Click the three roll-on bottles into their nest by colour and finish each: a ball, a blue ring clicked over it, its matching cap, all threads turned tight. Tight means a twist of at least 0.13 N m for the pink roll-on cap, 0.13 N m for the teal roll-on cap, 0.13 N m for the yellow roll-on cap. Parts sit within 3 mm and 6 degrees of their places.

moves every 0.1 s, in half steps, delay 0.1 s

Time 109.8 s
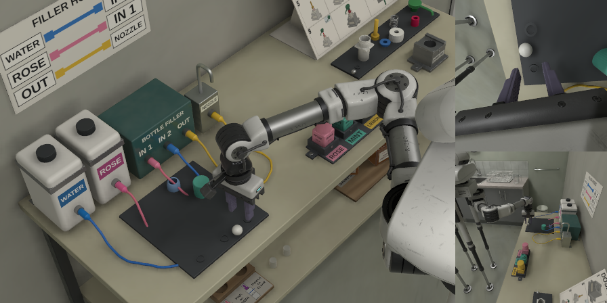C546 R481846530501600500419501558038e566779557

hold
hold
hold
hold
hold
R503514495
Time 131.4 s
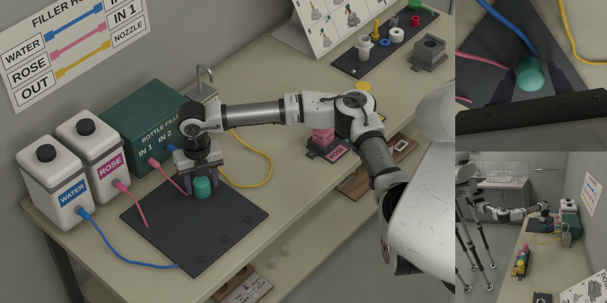C546 R459853561500600500595500531055e549790556

hold
hold
hold
hold
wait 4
R500474500500500500490
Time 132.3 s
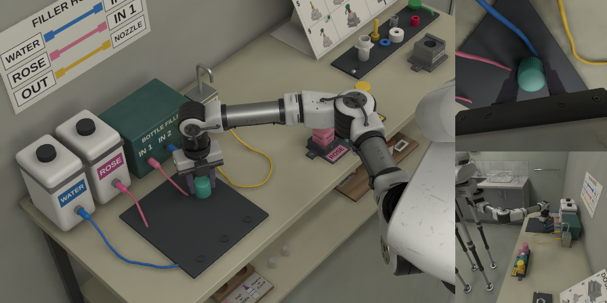C546 R459853561500600500595500531041e549790556

R508446503
R533434519
R563438535500498500500
R583448548500496500500
R589458549500494500500
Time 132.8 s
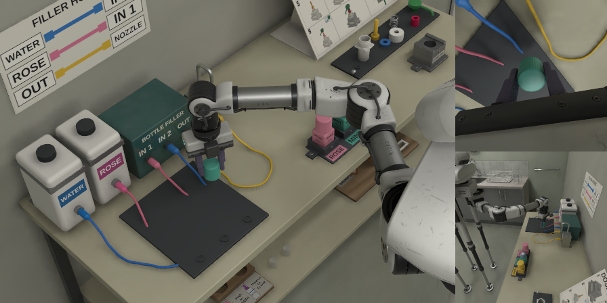C546 R470839568500600500595500533041e560783557

R591466550498494499500
R592470553498494499500
R593474554500494500500
R595476553500494500500
R595476553500494500500
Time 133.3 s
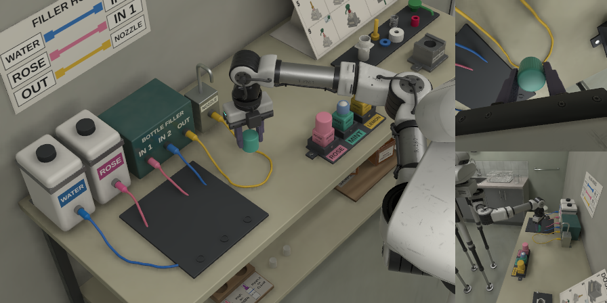C546 R495831581499600500593501538041e581779556

R595476553500492500500e565500487
R595478553501492498500
R593480554501494498500
R593482554498494499500
R595482553498494499500
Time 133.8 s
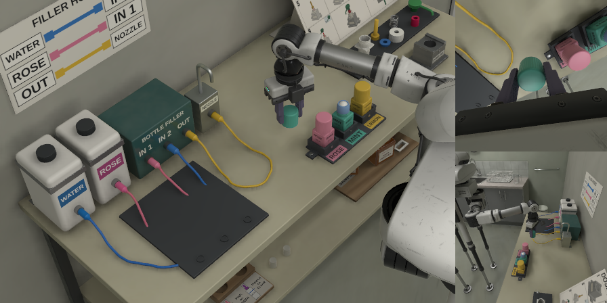C546 R520825595500600500590500544041e597779551

R596484554500494500500
R596488554502494501500
R596498554500494500500
R590508552501496498500
R570520539501498498500
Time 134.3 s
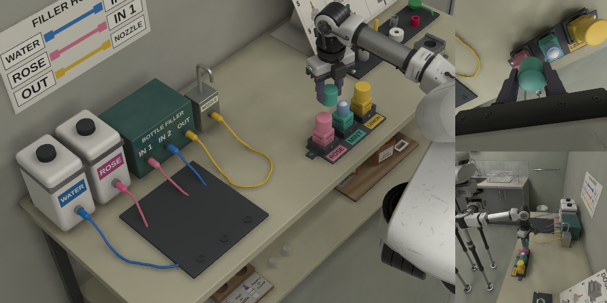C546 R545824609500600500588500548041e608779547

R543528525
R521522511
hold
hold
hold
R494502501
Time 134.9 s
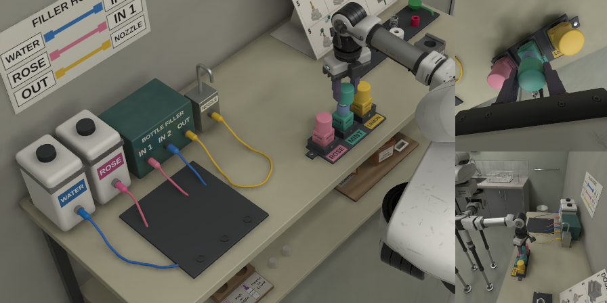C546 R551828612500600500587500549041e610781546

R492508502
R493518503
R497528501
R500538500
R500542500
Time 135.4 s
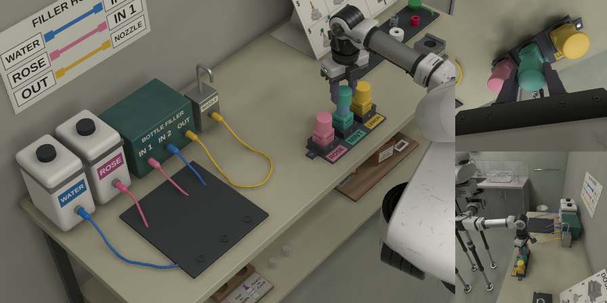C546 R549832613500600500587500549041e610784546

R500536500
R500524500500508500500
R500512500500546500500
R500504500500586500500
R500504500499608502500
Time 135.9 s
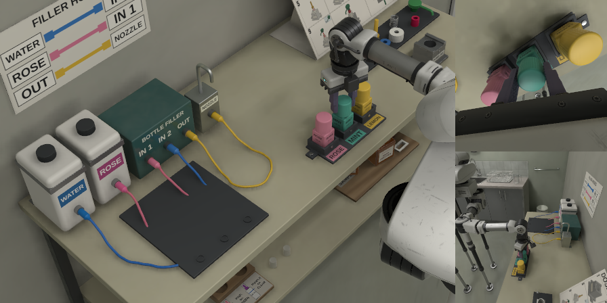C546 R550838613501600500596499529041e610786546

R498504499499614502500
R497504501500614500500
R497504501500614500500e500504500
R497504501502614501500
R496504502502614501500
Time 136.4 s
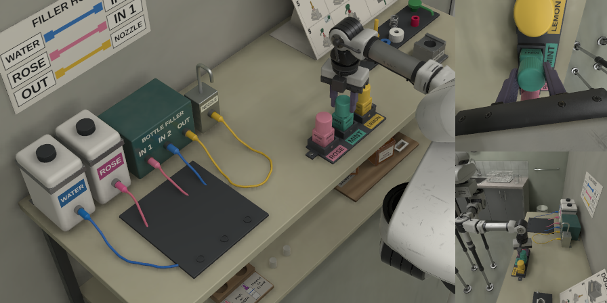C546 R550838612501600500575499434041e610785546

R496502502502614501500
R496502502502614501500
R495502504502614501500
R495502504501614498500
R495502504501614498500
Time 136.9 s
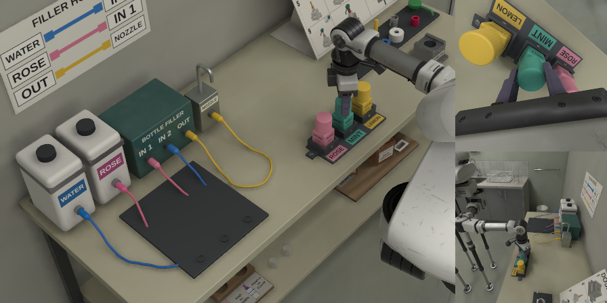C546 R550838612500600499483499402041e610784546

R495502504501614498500
R494502506501614498500e497502501
R496502507501614498500
R496502507501614498500
R496500507501614498500
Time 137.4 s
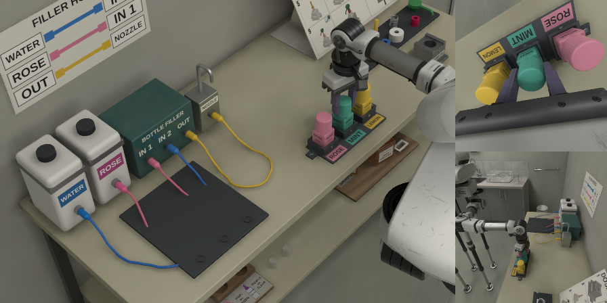C546 R550839612499600500407499463041e611784546

R497500508499614497500
R497500508499614497500
R498500506499614497500
R498500506499614497500
R498500506498616499500
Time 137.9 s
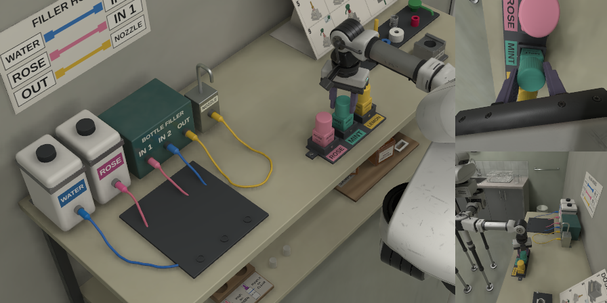C546 R550839612499600500420499560041e611781545

R500500507498616499500e493496503
R501498506498614499500
R501498506498614499500
R500498504498614499500
R501498503497606501500
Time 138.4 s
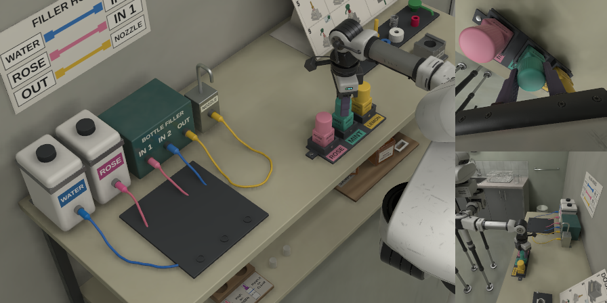C546 R549839612500600501510499599041e610779545

R501498503497568501500
R501498503497528501500
hold
hold
R500500500500500500500
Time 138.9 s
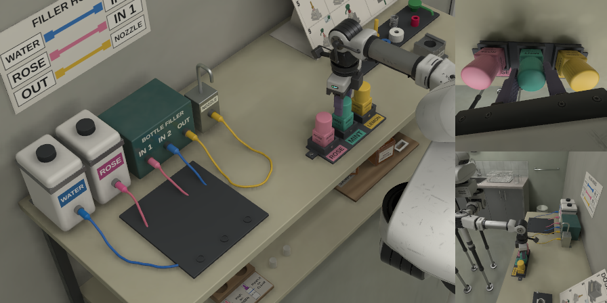C546 R550839612501600501549499587041e610778545

hold
hold
hold
R500500500500500500510
hold
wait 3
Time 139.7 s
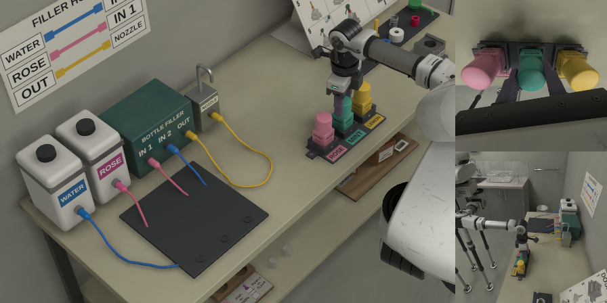C546 R550839612501600501549499587050e610778545

hold
R500500500500498500500
R502500501497466501500
R501498503497424501500
R501498503499400502500
R500500500500394500500
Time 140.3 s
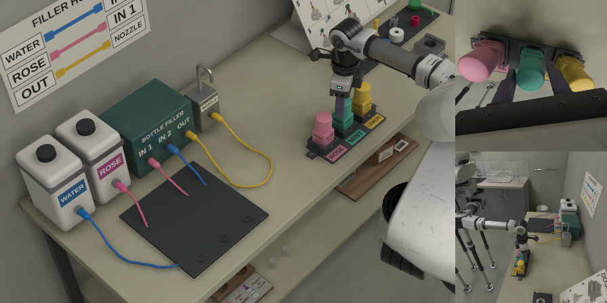C546 R550839613500600500515500599051e610779546

R500500500500392500500
R500500500500390500500
R500500500500392500500
R500500500500392500500
R500500500500392500500
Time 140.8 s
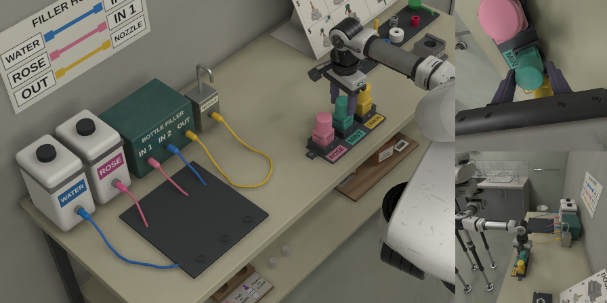C546 R550839613500600500427500568051e610781546

R500500500499392502500
R500500500499392502500
R500500500500392500500
R500500500500392500500
R500500500500392500500
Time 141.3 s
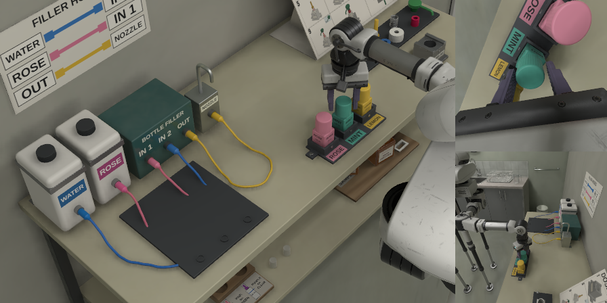C546 R550839613500600500403500477051e610782546

R500500500500392500500
R500500500499392502500
R500500500499394502500
R500502500499394502500
R500502500500392500500
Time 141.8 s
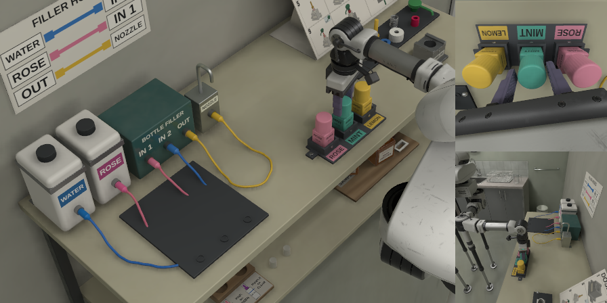C546 R550839613500600500465500406051e610784546

R500500500500394500500
R500500500500426500500
R500500500
R500500500500494500500
R500498500500500500489
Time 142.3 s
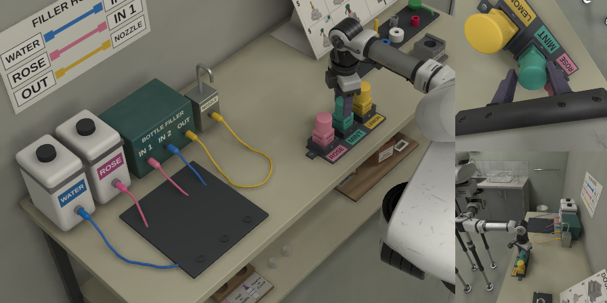C546 R550839613500600500526500403051e610784546

hold
R500500500
hold
R500500504502504501497
R500502504502538501500
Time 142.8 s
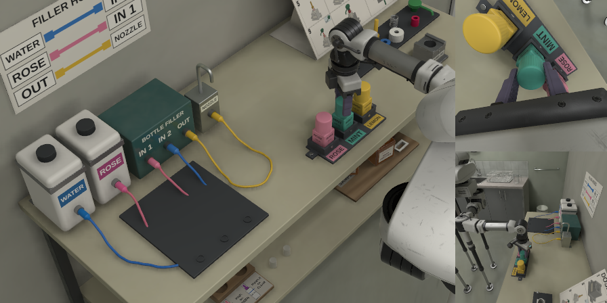C546 R550839612501600499526499403041e610784546

R500502504502580501500e499502502
R500502504500608500500
R500502504503616499500
R500502504503616499500
R500502504500616500500e501498498
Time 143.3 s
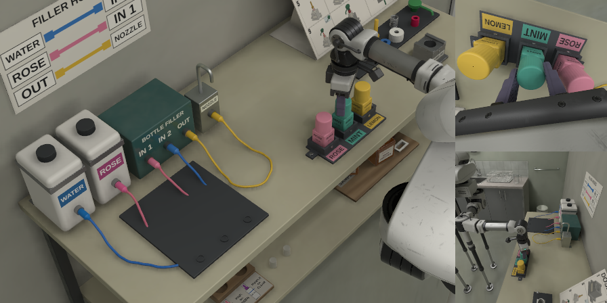C546 R550839612500600500450500413041e610783546

R500502504501616498500
R501502503501616498500
R501502503501616498500
R500500504501616498500e496496502
R500500504501616498500
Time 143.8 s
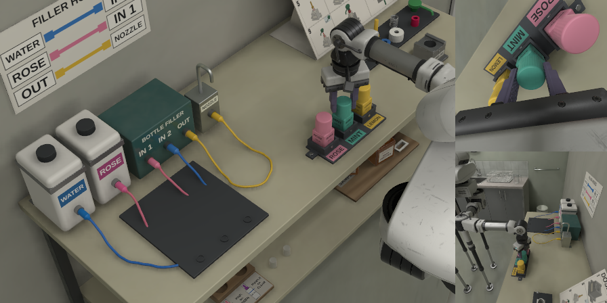C546 R550839612500600500400500499041e610782546

R498500503501616498500
R498500503499616497500
R498500503499616497500
R498500503501616498500
R498500503500616500500e496496502
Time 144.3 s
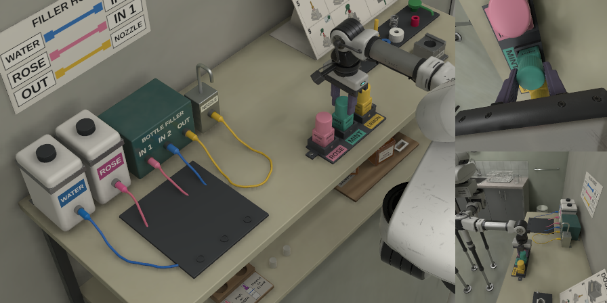C546 R550839612500600500448500585041e611780545

R498500503498616499500
R498500503498614499500
R498500503500596500500
R497500505500570500500
R497500505498542499500
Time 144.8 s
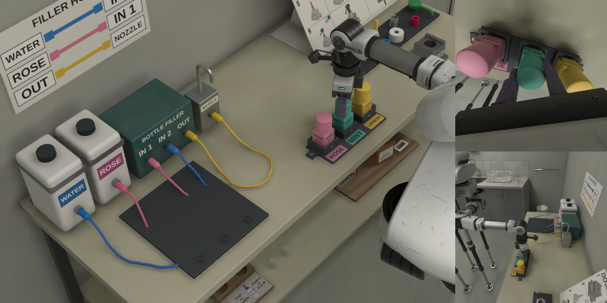C546 R550839612500600500537500593042e611778545

R493500507500522500500
hold
hold
R499502502500500500500
hold
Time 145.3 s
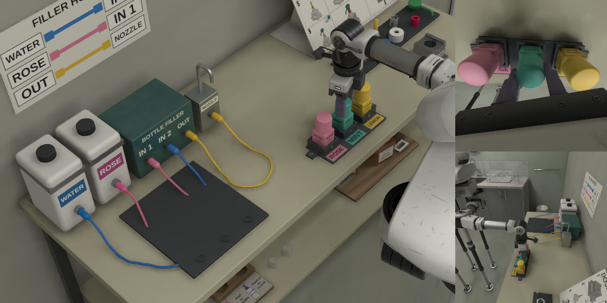C546 R551839611501600500546500589041e610778545

hold
hold
R500500500500500500500
hold
hold
hold
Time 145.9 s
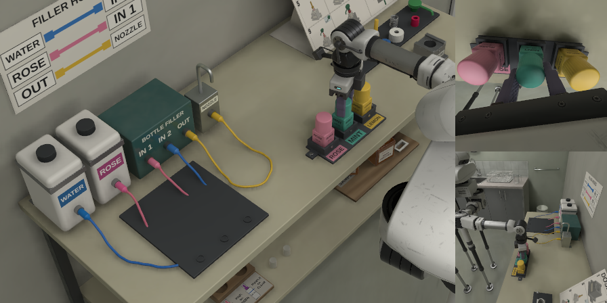C546 R551839611501600500546500589041e611778545

R500500500500500500514
hold
hold
hold
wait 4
R495480504502508501500
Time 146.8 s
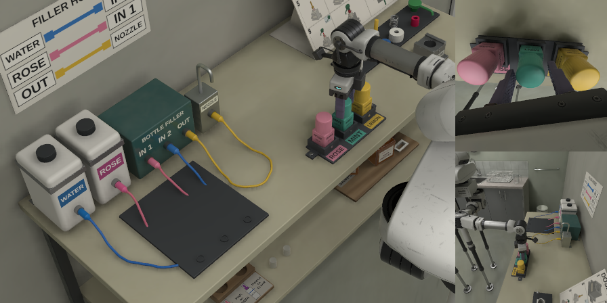C546 R551839611501600500546500589055e611778545

R491456506
R493434500499502502500
R497424489499494502500
R503426469500486500500
R508438450500482500500
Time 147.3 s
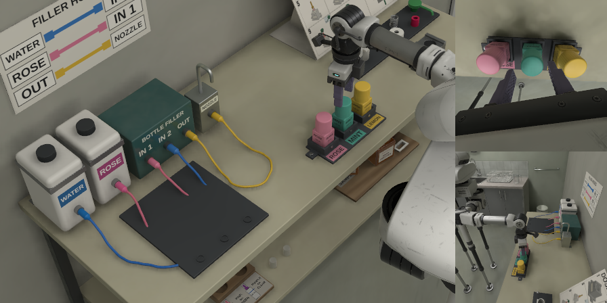C546 R550825611500600500546500589055e611770543

R507454452500484500500
R505470463500488500500
R501486479
hold
hold
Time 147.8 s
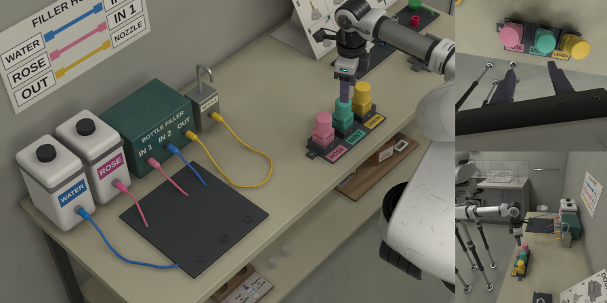C546 R551816601500600501536500593055e615766539

hold
hold
hold
hold
hold
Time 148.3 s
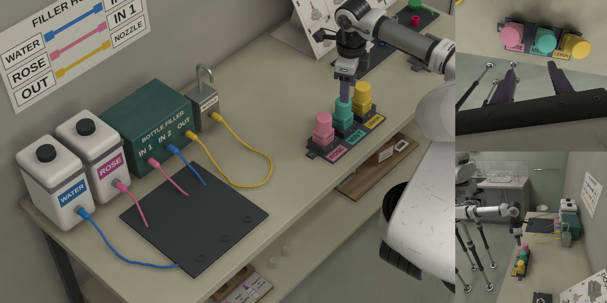C546 R551816601500600500536500593055e615766539

hold
hold
hold
hold
hold
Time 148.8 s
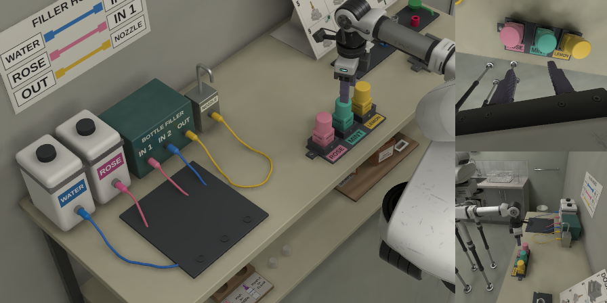C546 R551816601500600500536500593055e615766539

done
